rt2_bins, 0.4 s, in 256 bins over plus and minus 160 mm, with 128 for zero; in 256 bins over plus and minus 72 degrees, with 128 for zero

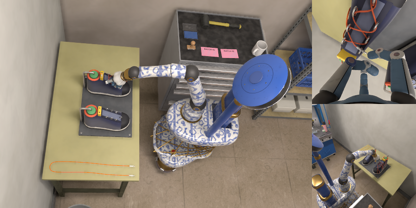R 640 -77 179, 53 -16 -83, 6 99 -15, 24, tips 0 25 106, 15 9 132, -15 9 133. Base. Camera 627 930 1962, -14 -44 -89, -99 -2 17

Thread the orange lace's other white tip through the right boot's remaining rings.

0 130 126 126 129 128 127 209 128 128 128 128 128 128 128 128 128 128 128 128
